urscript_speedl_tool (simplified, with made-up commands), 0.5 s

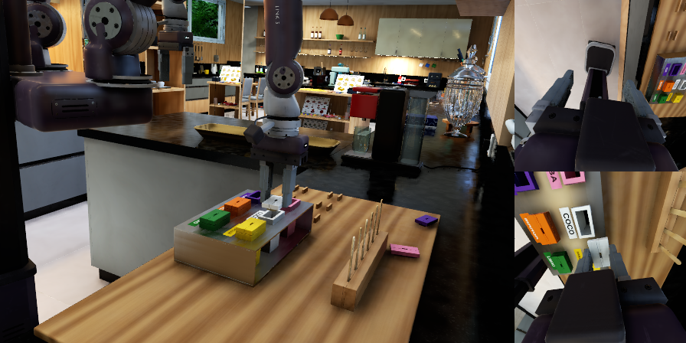R 50 253 737, 0 100 0, 91 0 -41, 33. L -223 67 1160, 0 100 0, 73 0 -68, 94. Base. Camera 404, 1 27 96, 100 -6 0

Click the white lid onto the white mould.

right: speedl(in_tool([0.073, -0.037, 0.038, 0.01, -0.01, 0.12]), a=5)
right: rq_move(196)
left: speedl(in_tool([0.001, 0.001, 0.000, 0.00, 0.00, 0.00]), a=5)
left: rq_move(0)
set_base([0.000, 0.000, -0.002])
